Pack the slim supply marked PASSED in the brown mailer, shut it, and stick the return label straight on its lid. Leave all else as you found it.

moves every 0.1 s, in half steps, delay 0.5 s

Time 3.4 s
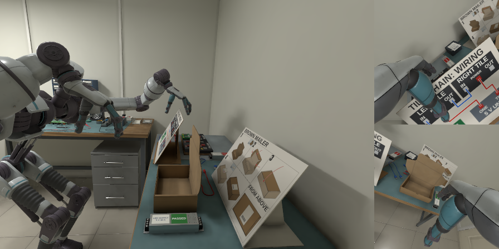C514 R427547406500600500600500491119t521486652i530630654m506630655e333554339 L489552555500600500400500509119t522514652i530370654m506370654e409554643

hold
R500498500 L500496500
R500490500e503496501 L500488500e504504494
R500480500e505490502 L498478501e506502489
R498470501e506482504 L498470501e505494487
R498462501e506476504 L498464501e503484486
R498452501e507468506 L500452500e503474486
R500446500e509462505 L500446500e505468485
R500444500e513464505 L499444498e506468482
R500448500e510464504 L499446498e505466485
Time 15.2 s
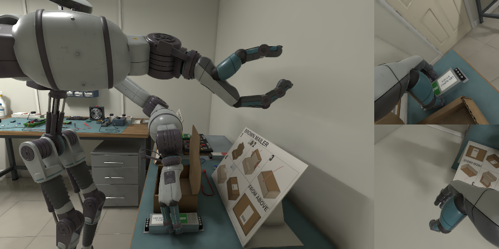C514 R546493350590460480541591503048t521523653i530592655m506592654e382496327 L496611381519598509492493599050t521478653i530407655m506407655e461541512

hold
hold
L502500499
L500494500e506488498
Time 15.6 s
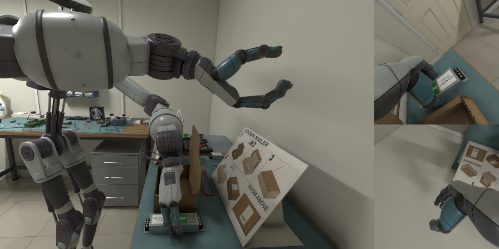C514 R546493350590460480541591503048t521523653i530592655m506592654e382496327 L496612381519598508492493599047t521475653i529408654m506408654e461541512

L500482500e513478501
L493456499e518472506
L484430498e519470509
L471402497e522462511
L466390497e523458508
L466404497e519464505
L475430497e513472501
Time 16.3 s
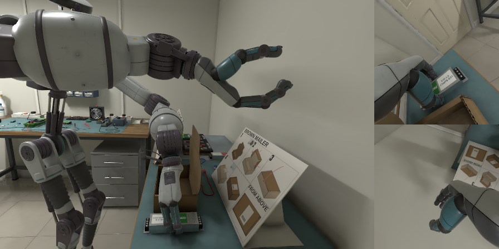C514 R546493350590460480541591503048t521523653i530592655m506592654e382496327 L496610381519598508492493599047t521475653i529408654m505408654e463537513

L486462497e508484499
Le503492497
hold
hold
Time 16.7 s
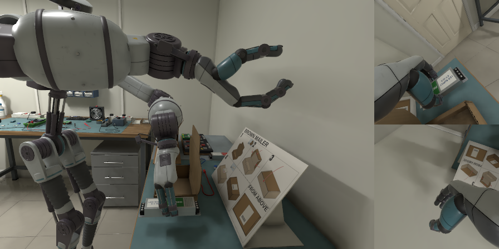C514 R546493350590460480541591503048t521523653i530592655m506592654e382496327 L490591380519598508492493599047t521475653i529408654m505408654e467530515

hold
L498498501
hold
L498498501
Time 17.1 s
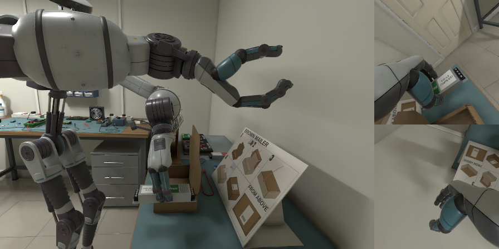C514 R546494350590461480541591503048t521523653i530592655m506592654e382496327 L487585380519598508492493599047t521475653i529408654m505408654e468528515

hold
hold
hold
R492510507506498508500 L488498522503490501500
R486522512512498519500 L476496547506480504500
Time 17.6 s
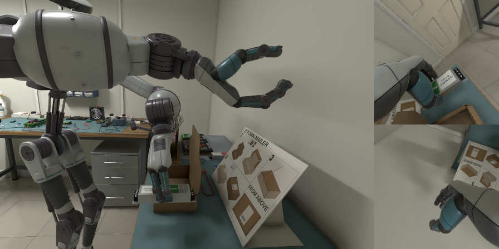C514 R546493350590460480541591503048t521523653i530592655m506592654e382496327 L487585380519598508492493599047t521475653i529408654m505408654e468528515

R476534521519498531500 L461492572509468505500
R471540529523498540500 L451486585511458506500
R468548533525496546500 L446480585510452504500e506506545
R469550530525496546500 L451476574510450503500e504502531
R470552527526496548500 L460476560509450501500e502502514
R471554525526496548500 L469478552509448501500e498504501
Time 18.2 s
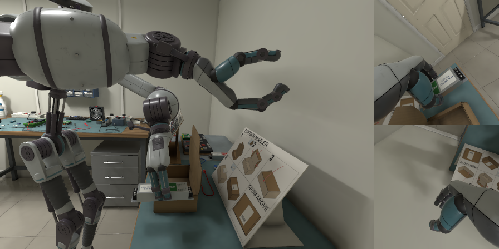C514 R544497351593469479533594508048t521523653i530592655m506592654e381493326 L484585386516598512483490598047t521475653i529408654m505408654e469530521

R472554527528496547500 L481480543508448499500e497504493
R473552528527496545500 L492482538507448497500e495504489
R474552530526496548500 L504488535506448493500e495508487
R474554526526496548500 L514494535503448492500e494510490
